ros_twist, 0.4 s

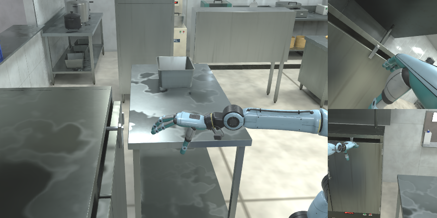R 377 567 294, 14 56 -82, 20 79 58, 114, tips 18 -13 147, 25 125 148, 5 125 149, -15 125 145, -34 123 122. Camera -694 673 965, 89 -7 -45, -7 -100 1

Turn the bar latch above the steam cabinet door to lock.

twist: {linear: {x: -0.001, y: -0.003, z: 0.001}, angular: {x: 0.00, y: 0.00, z: 0.00}}
gripper: {position: 0.114}
thumb: {thumb_x: 0.000, thumb_y: 0.000, thumb_z: 0.000}
index: {index_x: 0.000, index_y: 0.000, index_z: 0.000}
middle: {middle_x: 0.000, middle_y: 0.000, middle_z: 0.000}
ring: {ring_x: 0.000, ring_y: 0.000, ring_z: 0.000}
little: {little_x: 0.000, little_y: 0.000, little_z: 0.000}
